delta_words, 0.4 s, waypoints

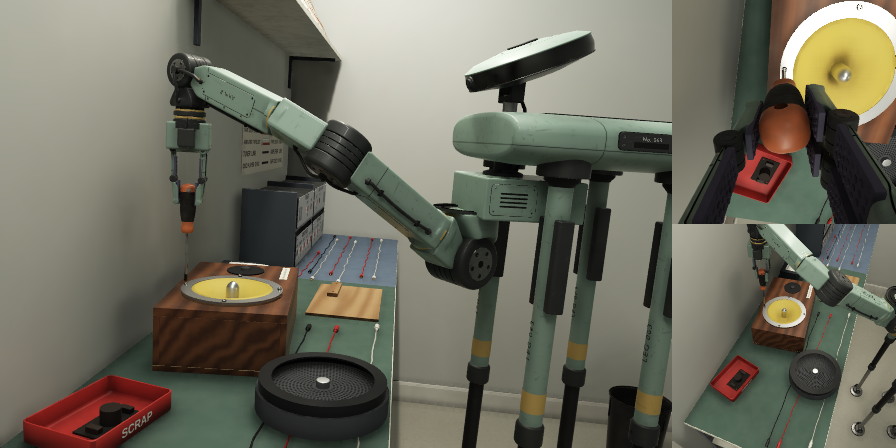R -295 139 1159, 0 100 0, 100 0 10, 31. Base. Camera 462, 1 15 99, 100 -7 0

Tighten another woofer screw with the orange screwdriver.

R left 4 up 1 near 2 ccw 55 close 31 B500500500
